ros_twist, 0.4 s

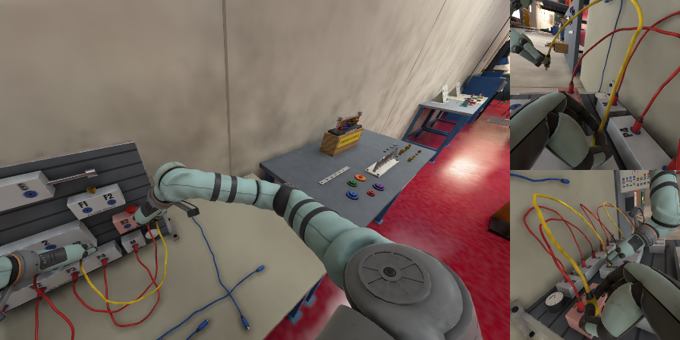R 543 -39 220, 58 -14 -80, 0 99 -17, 3, tips 15 28 91, 15 48 92, 6 38 53. L 583 151 151, 57 -3 -82, 1 100 -3, 1, tips 16 -27 90, 16 -45 92, 6 -36 57. Base. Head -38 31. Camera 104 -54 638, 64 -52 -57, -61 -79 5

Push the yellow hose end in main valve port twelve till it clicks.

right_twist: {linear: {x: 0.000, y: 0.000, z: 0.000}, angular: {x: 0.00, y: 0.00, z: 0.00}}
right_gripper: {position: 0.000}
right_thumb: {thumb_x: 0.000, thumb_y: 0.000, thumb_z: 0.000}
right_index: {index_x: 0.000, index_y: 0.000, index_z: 0.000}
right_middle: {middle_x: 0.000, middle_y: 0.000, middle_z: 0.000}
left_twist: {linear: {x: 0.008, y: 0.000, z: 0.001}, angular: {x: 0.00, y: 0.00, z: 0.00}}
left_gripper: {position: 0.000}
left_thumb: {thumb_x: 0.000, thumb_y: 0.000, thumb_z: 0.000}
left_index: {index_x: 0.000, index_y: 0.000, index_z: 0.000}
left_middle: {middle_x: 0.000, middle_y: 0.000, middle_z: -0.006}
cmd_vel: {linear: {x: 0.000, y: 0.000}, angular: {z: 0.000}}
head: {pan: 0.00, tilt: 0.00}
